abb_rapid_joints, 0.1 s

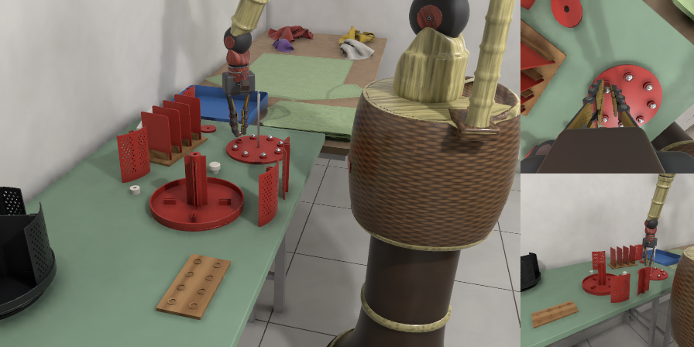R joints 33 34 38 82 0 26 37, 512 -308 58, -1 0 -100, -94 -35 1, 14. Torso joints 394. Base. Camera 376 1228 699, 4 -89 -46, -100 -5 1
MoveAbsJ [32.6,33.6,38.1,82.3,-0.1,26.2,36.7], vmax, fine, tool0;
g_MoveTo 13.9;
Set_torso [393.8];
Set_base [0.0,0.0,0.0];

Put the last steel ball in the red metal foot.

MoveAbsJ [32.6,34.3,38.4,81.9,-0.4,25.3,36.9], vmax, fine, tool0;
g_MoveTo 8.4;
Set_base [0.2,-0.3,0.0];
